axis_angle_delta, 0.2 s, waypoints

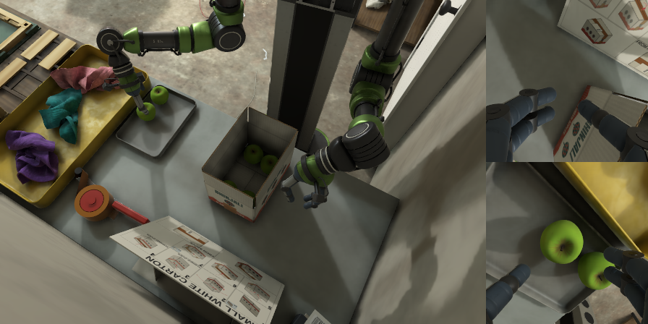R 310 -470 109, -13 0 -99, -76 -65 10, 78, tips 0 -48 145, 12 47 146, -12 47 147. L 521 137 251, 29 -8 -95, 21 -97 14, 23, tips 0 21 145, 12 -20 147, -12 -20 147. Base. Camera 838 112 1062, -40 -16 -90, -36 93 -1

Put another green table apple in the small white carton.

right position: 0.1 0.0 -0.5; rotation: -0.92 0.38 -0.07 0.1; gripper: 7.8; thumb: 0.0 0.0 0.0; index: 0.0 0.0 0.0; middle: 0.0 0.0 0.0
left position: 0.0 0.0 0.0; gripper: 2.3; thumb: 0.0 0.0 0.0; index: 0.0 0.0 -0.1; middle: 0.0 0.0 0.0
base: 0.0 0.0 0.0
